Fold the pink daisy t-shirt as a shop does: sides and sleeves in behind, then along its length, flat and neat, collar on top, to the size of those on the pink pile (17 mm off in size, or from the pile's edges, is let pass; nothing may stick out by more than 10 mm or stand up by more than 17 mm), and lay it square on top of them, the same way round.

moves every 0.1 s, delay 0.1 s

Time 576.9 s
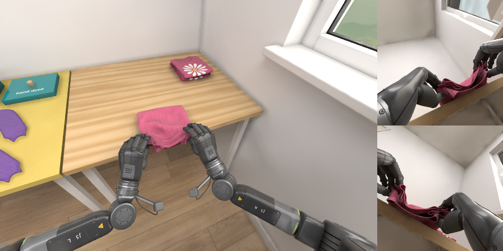C547 R502610346448518583491402516003t515539623i521558625m504556624r487552622l472554610e595616262 L468610335516518597499598482002t515460623i520442626m504443624r488448622l472447609e395607243

R500488500493500498500 L499488500493500498500
R500488501492501497500 L499487501493500497500
R499486501492501497500 L499486501492500497500
R499485502492500497500 L499485502492500497500
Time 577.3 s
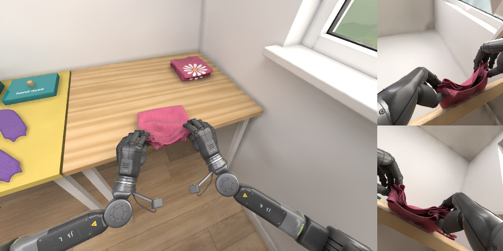C547 R502606347449530581488405527003t515539623i521558625m504556624r487552622l472554610e595618259 L468606335517527595503596472002t515460623i520442625m504443624r488448622l472447609e393606243

R499483502492500497500e501497505 L499484502491500497500e493491505
R499482503491500497500e507489516 L498483503491500497500
R498481504490500497500e511481526 L498482504490500497500
R497481506489500496500 L497482505489500496500
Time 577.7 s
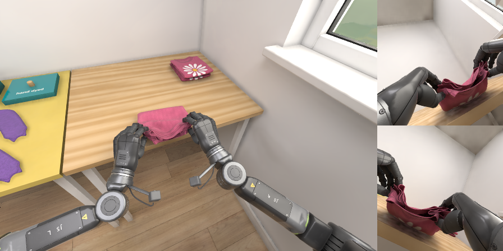C547 R501600348450540577484409538003t515539623i521558625m504556624r487552622l472554610e595617261 L467601336518538591507592460002t515460623i520442625m504443624r488448622l472447609e391603244

R497481508489500495500 L497480507489500496500
R496480509489501495500 L496479509489500496500
R496479510489501495500 L496478510489500496500
R495479511489501495500 L495479510489499496500
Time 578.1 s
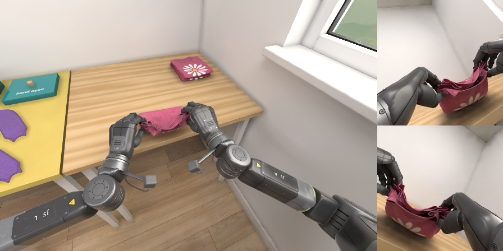C547 R500594351454554571479416550003t515539623i521558625m504556624r487552622l472554610e599607274 L466594339521550584512584447002t515460623i520442625m504443624r488448622l472447609e389598248

R496480512489501495500 L495479510490499497500
R495480513490500495500 L495480512490499497500e496479517
R495480514491500495500 L494480513490499497500
R494481515491500495500 L493481514491498497500
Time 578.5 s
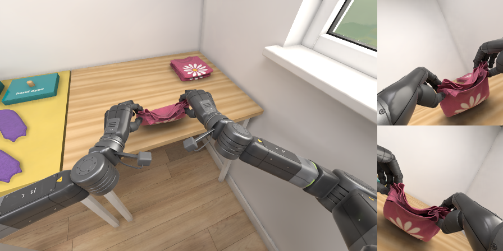C547 R498587356459566563474425561003t516539623i521558625m504556624r487552622l472554610e598596286 L464587344523560577516575436002t515460623i520442625m504443624r488448622l472447609e388591254

R493481515491500496500 L493482514491498497500
R492481516492500496500 L494482515492498498500
R492482517493500496500 L494481515492498498500
R493482517494500496500e487476520 L494482515493498498500
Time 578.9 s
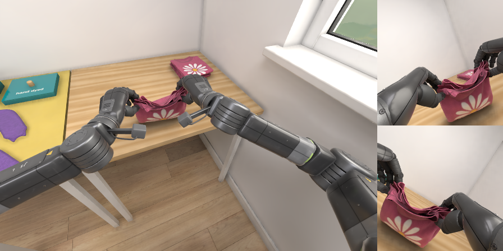C547 R496581362463575555470435569003t516538623i521558625m504556624r487552622l472554610e594587295 L462581349523568570520567428002t514460623i520443625m504444624r488448622l472447609e388584259

R494481518494500497500 L493482516493498498500
R494482517494500497500 L494484516494499498500
R493483517495500497500 L495483515495499498500e502482511
R494484517496500497500 L495483515495499498500
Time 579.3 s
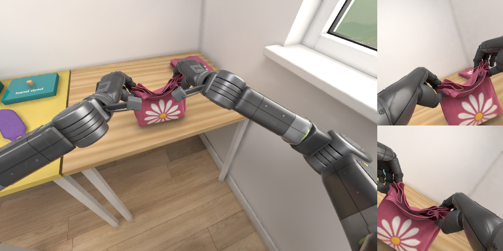C547 R493574369466581548467442575003t516538623i521558625m504556624r487552622l472554610e589578302 L459575355524573564524559423002t514460623i520443625m504444624r488448622l472447609e389578264

R495484517496500497500 L495484515495499498500
R496485517496500498500 L496485515495500498500
R497485516497501498500 L497486514496500498500
R497486516497501498500 L498486514497500499500
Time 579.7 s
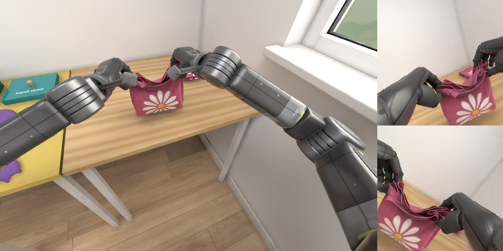C547 R491569376469585543465448578003t516538623i521558625m504556624r487552622l472554610e583572306 L458569361525577559526553419002t514460623i520443625m504444624r488448622l472447609e390572268

R497487515 L498487513497499499500
R498488515498500499500 L498488513497499499500
R498489514498500499500 L499488512
R499488513498501499500 L499489511498500499500
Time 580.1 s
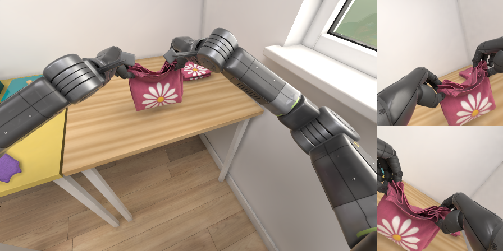C547 R490565382471587541465451580003t516538623i521558625m504556624r487552622l472554610e578567309 L457565367526579556527549417002t514460623i520443625m504444624r488448622l472447609e393568272

R498489512499501499500 L499489511
R498490511499501499500 L499491510498500499500
R498492510499500499500 L499492508
L500494505
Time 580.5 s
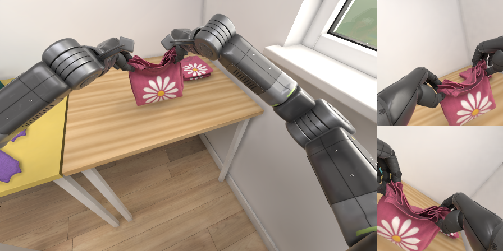C547 R489562387473588539465453581003t516538623i521558625m504556624r487552622l472554610e574563311 L456562371527580554528547416002t514460623i520443625m504444624r488448622l472447609e395565274

R501497502
hold
hold
hold
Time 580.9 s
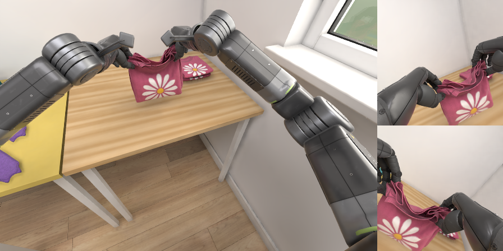C547 R489561388473588539464453581003t516538623i521558625m504556624r487552622l472554610e573562311 L456561372527580554528547416002t514460623i520443625m504444624r488448622l472447609e396564275

hold
hold
hold
hold
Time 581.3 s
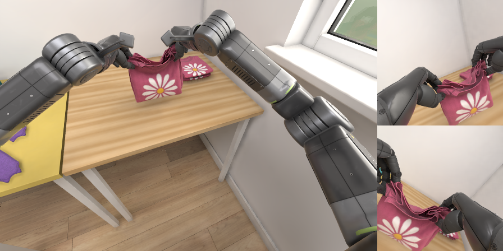C547 R489561388473588539464453581003t516538623i521558625m504556624r487552622l472554610e573562311 L456561372527580554528547416002t514460623i520443625m504444624r488448622l472447609e396564275

hold
hold
hold
hold
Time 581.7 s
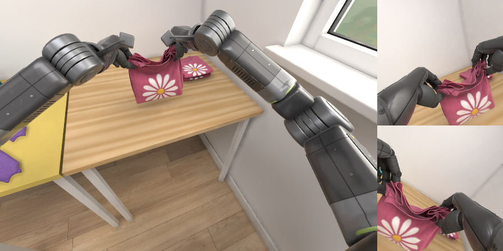C547 R489561388473588539464453581003t516538623i521558625m504556624r487552622l472554610e573562311 L456561372527580554528547416002t514460623i520443625m504444624r488448622l472447609e396564275

hold
hold
hold
hold
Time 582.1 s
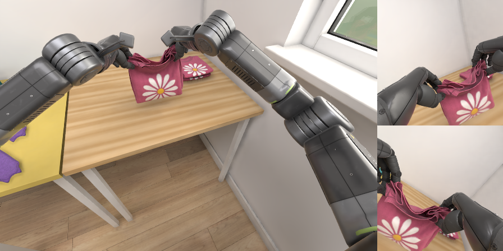C547 R489561388473588539464453581003t516538623i521558625m504556624r487552622l472554610e573562311 L456561372527580554528547416002t514460623i520443625m504444624r488448622l472447609e396564275

hold
hold
hold
hold
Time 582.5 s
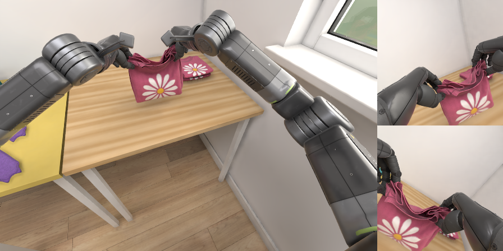C547 R489561388473588539464453581003t516538623i521558625m504556624r487552622l472554610e573562311 L456561372527580554528547416002t514460623i520443625m504444624r488448622l472447609e396564275

hold
hold
hold
hold
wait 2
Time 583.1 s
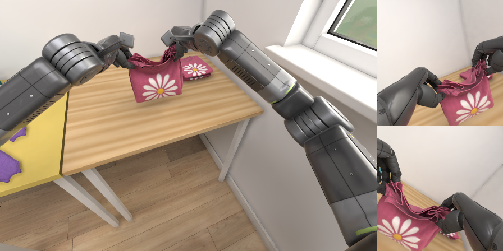C547 R489561388473588539464453581003t516538623i521558625m504556624r487552622l472554610e573562311 L456561372527580554528547416002t514460623i520443625m504444624r488448622l472447609e396564275

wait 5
Re493508500
Re485520499
Re478528499
R500499499e474529498
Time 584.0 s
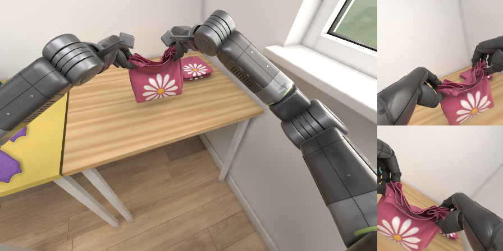C547 R489561388473588539464453581003t516538623i521558625m504556624r487552622l472554610e571566311 L456561372527580554528547416002t514460623i520443625m504444624r488448622l472447609e396564275

Re472527496
Re470525495
Re468523494 L500498498
Re466521493
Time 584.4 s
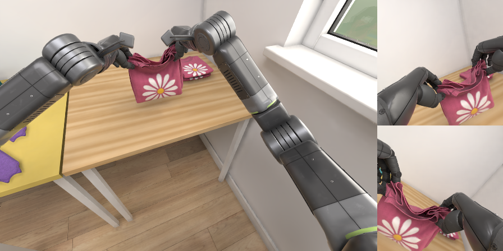C547 R489561388473588539464453581003t516538623i521558625m504556624r487552622l472554610e561576310 L456561372527580554528547416002t514460623i520443625m504444624r488448622l472447609e396564275

Re465518492
Re464515491
Re469511492
hold
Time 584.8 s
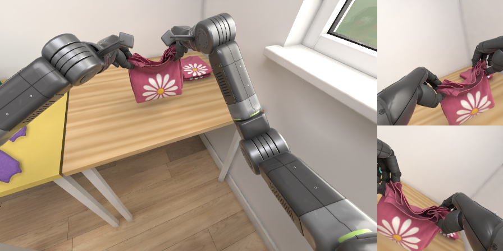C547 R489561388473588539464453581003t516538623i521558625m504556624r487552622l472554610e548584307 L456561372527580554528547416002t514460623i520443625m504444624r488448622l472447609e396564275

R501499499
hold
hold
hold
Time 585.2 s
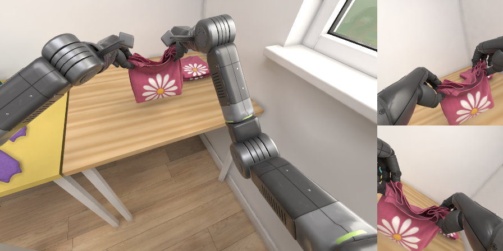C547 R489561388473588539464453581003t516538623i521558625m504556624r487552622l472554610e544585305 L456561372527580554528547416002t514460623i520443625m504444624r488448622l472447609e396564275

hold
B501500500
B505501499
B514503498
B524506496
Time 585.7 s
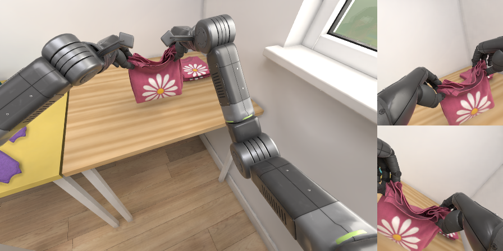C547 R489561388473588539464453581003t516538623i521558625m504556624r487552622l472554610e544585306 L456561372527580554528547416002t514460623i520443625m504444624r488448622l472447609e396564275

B534508494
B542510493
B549511492
B554512491
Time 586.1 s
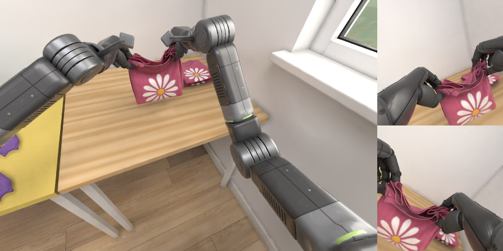C547 R489561389473588539464453581003t516538623i521558625m504556624r487552622l472554610e544585304 L456561373527580554528547416002t514460623i520443625m504444624r488448622l472447609e397564273

B557512490
B558513491
B559513491
B557513491
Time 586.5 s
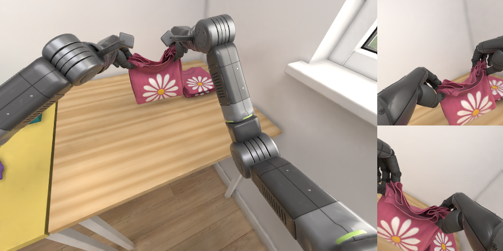C547 R489561388473588539464453581003t516538623i521558625m504556624r487552622l472554610e545585303 L456561372527580554528547416002t514460623i520443625m504444624r488448622l472447609e397564272

B553512491
B548511492
B542510493
B534508494
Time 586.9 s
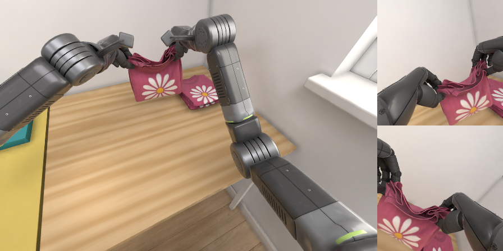C547 R489561387473588539464453581003t516538623i521558625m504556624r487552622l472554610e545585303 L456561372527580554528547416002t514460623i520443625m504444624r488448622l472447609e397564272

B525506495
B516503497
hold
hold
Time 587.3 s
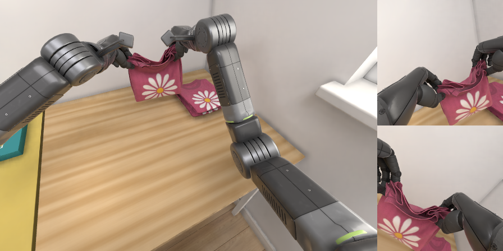C547 R490561387473588539464453581003t516538623i521558625m504556624r487552622l472554610e544585304 L456561371527580554528547416002t514460623i520443625m504444624r488448622l472447609e396564274

hold
hold
hold
hold
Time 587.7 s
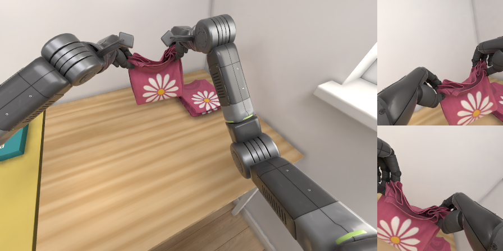C547 R489561388473588539464453581003t516538623i521558625m504556624r487552622l472554610e544585306 L456561372527580554528547416002t514460623i520443625m504444624r488448622l472447609e396564276

hold
hold
hold
hold
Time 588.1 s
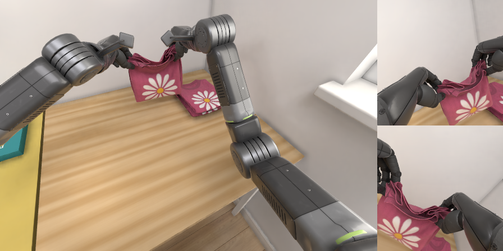C547 R489561388473588539464453581003t516538623i521558625m504556624r487552622l472554610e544585305 L456561372527580554528547416002t514460623i520443625m504444624r488448622l472447609e396564275

hold
hold
hold
hold
